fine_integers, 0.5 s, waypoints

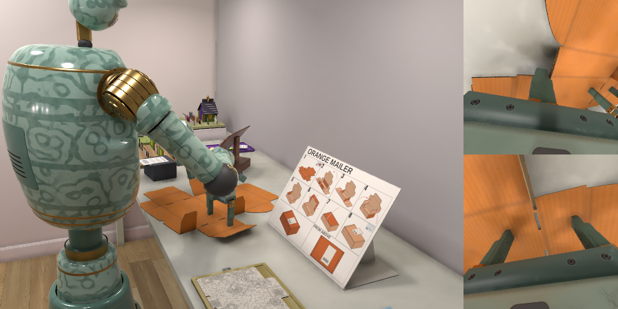R 424 -128 815, 1 0 -100, -3 -100 0, 100. L 504 137 845, -1 -34 -94, -1 -94 34, 0. Base. Camera -445 -1137 1456, 64 71 -30, 75 -67 3
42367,-12799,81475,-31405,395,-110,10019,50358,13749,84469,27935,-134,-80,0,0,0,0

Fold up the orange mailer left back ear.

42280,-12725,80442,-31336,333,-91,10001,50384,6319,83132,29092,-178,-10,0,0,1,1
